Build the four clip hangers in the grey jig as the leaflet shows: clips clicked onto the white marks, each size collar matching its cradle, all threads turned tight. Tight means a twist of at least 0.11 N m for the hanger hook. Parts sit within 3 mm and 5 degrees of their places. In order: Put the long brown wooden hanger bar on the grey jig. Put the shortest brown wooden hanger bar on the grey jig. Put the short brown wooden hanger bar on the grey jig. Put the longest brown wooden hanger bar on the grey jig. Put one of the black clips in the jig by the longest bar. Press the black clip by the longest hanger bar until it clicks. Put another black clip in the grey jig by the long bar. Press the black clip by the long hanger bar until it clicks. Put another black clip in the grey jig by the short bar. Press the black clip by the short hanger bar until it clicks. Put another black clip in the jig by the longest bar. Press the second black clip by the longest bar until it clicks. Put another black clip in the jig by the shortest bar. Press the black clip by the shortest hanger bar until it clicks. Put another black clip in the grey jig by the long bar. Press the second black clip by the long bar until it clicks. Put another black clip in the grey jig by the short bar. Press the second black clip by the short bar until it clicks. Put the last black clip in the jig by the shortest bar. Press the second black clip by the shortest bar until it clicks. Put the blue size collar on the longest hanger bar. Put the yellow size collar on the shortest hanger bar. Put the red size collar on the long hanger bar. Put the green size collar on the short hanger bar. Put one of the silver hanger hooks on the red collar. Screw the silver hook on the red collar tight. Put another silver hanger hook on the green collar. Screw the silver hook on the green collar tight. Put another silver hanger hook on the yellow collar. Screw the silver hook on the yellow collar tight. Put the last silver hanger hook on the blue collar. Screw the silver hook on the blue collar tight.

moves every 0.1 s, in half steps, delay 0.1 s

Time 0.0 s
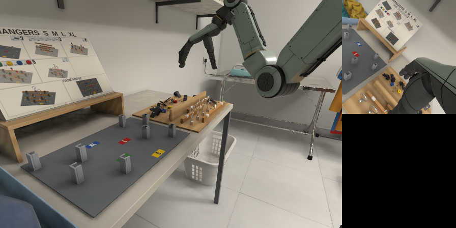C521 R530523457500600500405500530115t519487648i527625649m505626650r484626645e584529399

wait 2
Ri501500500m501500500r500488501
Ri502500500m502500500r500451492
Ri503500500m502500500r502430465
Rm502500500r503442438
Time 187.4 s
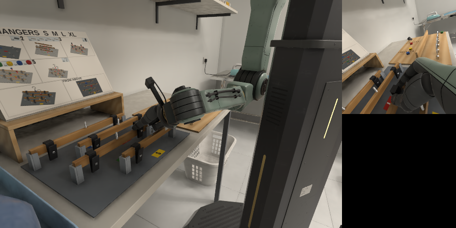C521 R476568400423559524535507594006t520539649i522573650m508554576r487552567e572535417

Ri500501500
Rt500499500i500501500
Rt500498500i500503500
Rt500496500i499505500
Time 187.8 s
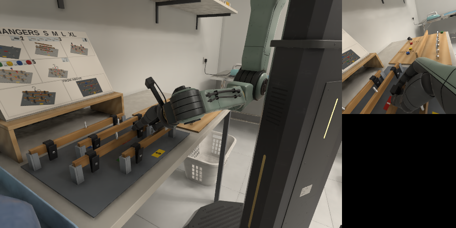C521 R476568400423559524535507594008t520537649i522574649m508554576r487552567e572535417

Rt500497500i499505500
Rt500499500
Ri499504501
hold
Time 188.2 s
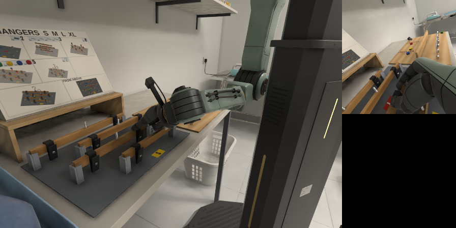C521 R476568400423559524535507594012t520534649i522577649m508554576r487552567e572535417

hold
hold
hold
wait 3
R500478500t500497500i499505501m500499504r500499503
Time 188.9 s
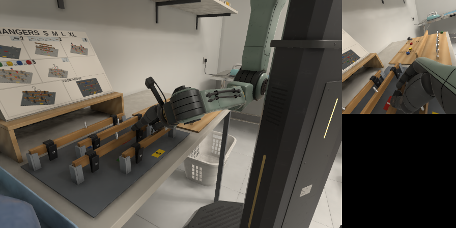C521 R476568400423559524535507594013t520534649i521578650m508554576r487552567e572535417

R500456500501500498500i498506501m500499507r500499506
R498458499503496490500i499501500m499501508r500499506
R496470501508490482500i500498500m499500507r500499507
R492484499510486476500m500500506r500499506
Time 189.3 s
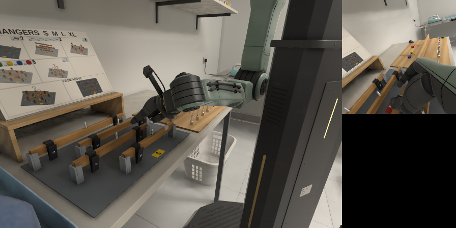C521 R476561400426563523532503595017t520532649i520583650m508553583r487550574e572535417

R492494499509484471500m500499505r500498505
R492496499509482471500m500500503
R492496499509482471500
R492498499507482471500m500500501
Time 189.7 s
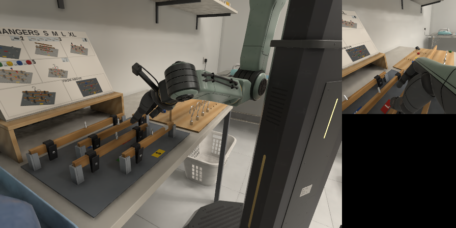C521 R475560399438576519519491598016t520532649i520581650m508552589r487548579e570535416

R492498499505480472500
R492498499505478472500
R492498499505478472500
R492498499502478473500
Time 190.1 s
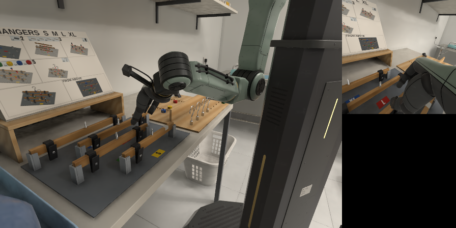C521 R474560399454588514501484599016t520532649i520581650m508552589r487548580e568535415

R492498499502478473500
R491498501502478473500
R491500501500476473500
R492500499498476474500
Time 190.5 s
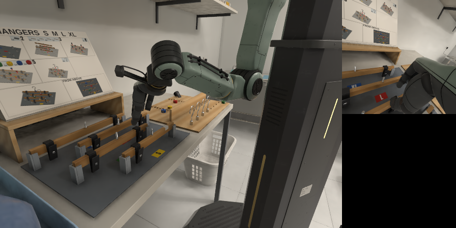C521 R472560399472596509481485597016t520532649i520581650m508552589r487548580e566535414

R492498499497476476500
R491498501495476475500
R491502501495476475500
R494510500496480480500
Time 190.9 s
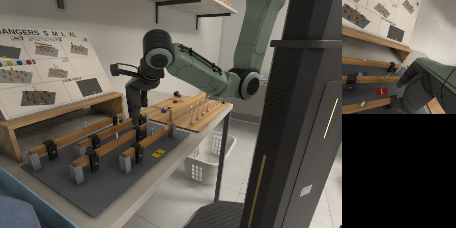C521 R471560399490599502460494592016t520532649i520581650m508552589r487548580e562534414

R496520501497484484500
R497528501497492491500
R500532500499498497500
R500536500
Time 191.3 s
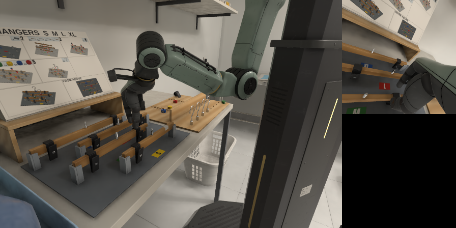C521 R471565399501600500451501587016t520532649i520581650m508552589r487548580e561534414

R500534500
R503522503
R506510508
R505504510
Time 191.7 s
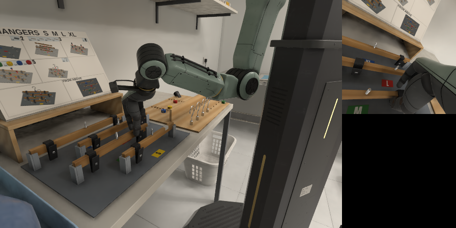C521 R471571399500600500451500587016t520532649i520581650m508552589r487548580e562534415

R506500508
R505500506
R501500503
R495500494
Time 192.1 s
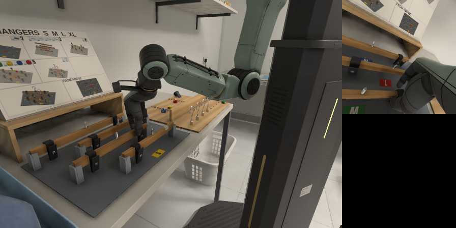C521 R472571401500600500451500587016t520532649i520581650m508552589r487548580e564535416

R490500484
hold
R497498495
hold
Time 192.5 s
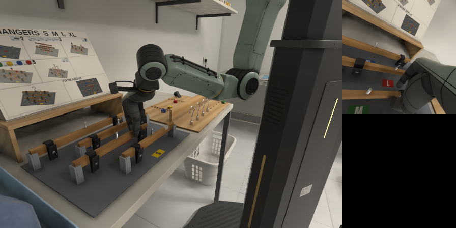C521 R471572398500600500451500587016t520532649i520581650m508552589r487548580e562534415

hold
R499476502
R499454504500498500500
R498456514500488500500
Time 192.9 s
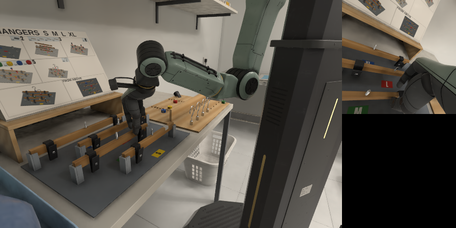C521 R471568399500600500451500587016t520532649i520581650m508552589r487548580e562534414

R497474528500476500500
R496492539500468500500
R494502538500468500500
R497516524500478500500
